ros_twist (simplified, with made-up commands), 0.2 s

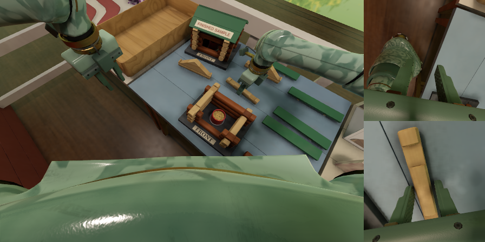R 476 -281 858, 0 0 -100, 64 -77 0, 33. L 400 198 1014, 1 0 -100, 76 -65 0, 36. Base. Camera 133 -2 1325, 39 -1 -92, -3 -100 0

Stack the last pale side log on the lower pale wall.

right_twist: {linear: {x: 0.003, y: -0.001, z: -0.006}, angular: {x: 0.00, y: 0.00, z: 0.00}}
right_gripper: {position: 0.033}
left_twist: {linear: {x: 0.000, y: 0.000, z: 0.000}, angular: {x: 0.00, y: 0.00, z: 0.00}}
left_gripper: {position: 0.036}
cmd_vel: {linear: {x: 0.000, y: 0.000}, angular: {z: 0.00}}
